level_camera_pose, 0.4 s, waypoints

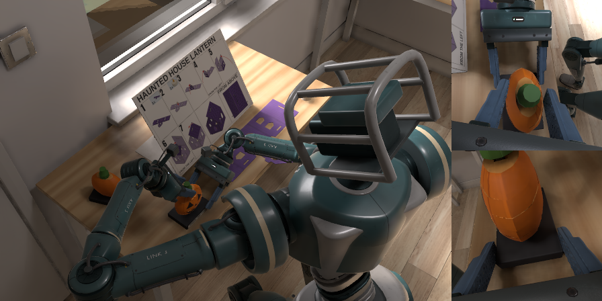R -77 1119 759, -51 54 -67, -79 0 61, 75. L -106 1018 726, 50 79 36, 58 1 -81, 44. Base. Camera 1139, 0 76 65, 100 -1 0
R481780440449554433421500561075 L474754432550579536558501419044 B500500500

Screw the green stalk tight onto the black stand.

R481780440449554433421500561065 L473754433516586548595501468044
